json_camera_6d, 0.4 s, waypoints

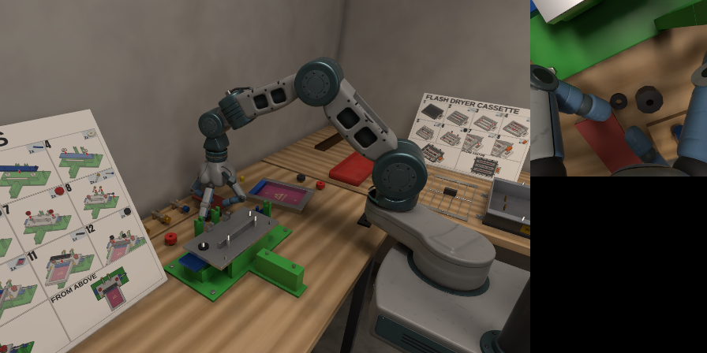R -139 93 983, -4 89 44, -96 -16 22, 27, tips 0 -23 128, 124 0 138, 0 23 128, -124 0 138. Base. Camera 551, 5 -90 -44
{"arm": {"position": [-0.139, 0.093, 0.983], "rotation": [-0.265, 0.418, -0.869, -0.963, -0.156, 0.219], "gripper": 0.027, "thumb": [0.000, -0.023, 0.128], "index": [0.124, 0.000, 0.138], "middle": [0.000, 0.023, 0.128], "ring": [-0.124, 0.000, 0.138]}, "base": [0.000, 0.000, 0.000]}

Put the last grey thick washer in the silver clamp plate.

{"arm": {"position": [-0.141, 0.132, 1.003], "rotation": [-0.265, 0.416, -0.870, -0.963, -0.157, 0.219], "gripper": 0.027, "thumb": [0.000, -0.023, 0.128], "index": [0.124, 0.000, 0.139], "middle": [0.000, 0.023, 0.128], "ring": [-0.124, 0.000, 0.139]}, "base": [0.000, 0.000, 0.000]}
